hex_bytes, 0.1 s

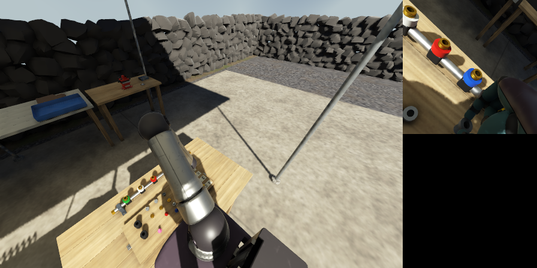R -164 819 482, 0 100 0, -82 0 57, 5, tips 16 34 124, 16 64 125, 7 44 68, -10 40 60, -21 39 54. Base. Camera 885, 0 68 74, 100 0 0

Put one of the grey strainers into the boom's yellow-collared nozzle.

74C8D27AE800800800FFF8008008008008008008018017E98008008007FB80D7F2800800800
